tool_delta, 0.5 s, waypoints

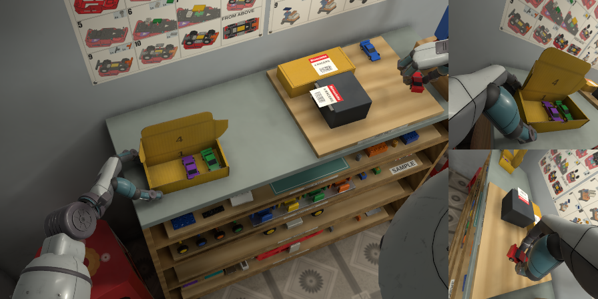R 524 958 877, 3 97 26, -99 0 13, 23, tips 21 36 153, 30 80 155, 6 78 155. L -186 1035 613, 76 57 30, 34 4 -94, 89, tips 22 -4 154, 29 -112 155, 6 -113 154. Base. Camera 1863, 0 83 56, 100 0 0

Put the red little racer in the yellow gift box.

R569641453496499489485t501511498i500492498m500496499 L499500500500500500484t500489500i500506500m501506500 B500500500
